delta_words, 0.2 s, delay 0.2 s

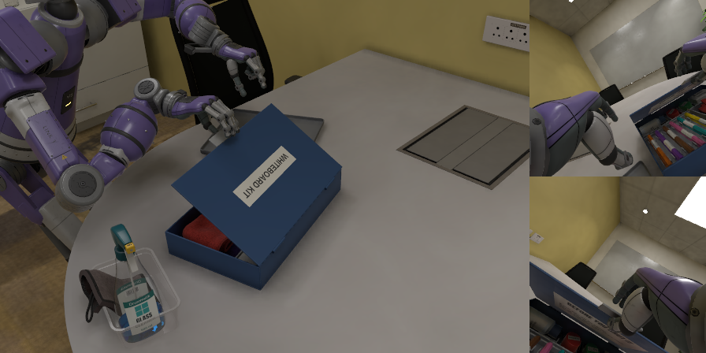R -112 623 1107, 63 68 -37, 59 -73 -35, 26, tips 15 26 124, 21 67 126, 4 67 125, -12 68 122. L -60 621 1350, 34 86 -38, -72 50 48, 42, tips 15 -8 124, 15 -86 126, 6 -44 75, -10 -40 66. Base. Camera 847, -2 56 83, 100 4 0

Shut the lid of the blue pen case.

R left 21 down 41 away 12 tipnear 2 tipright 4 close 2t500502500i500500499m500501500r500500500 L right 0 close 1t500499500i500500500m500500500r500500500 B500500500
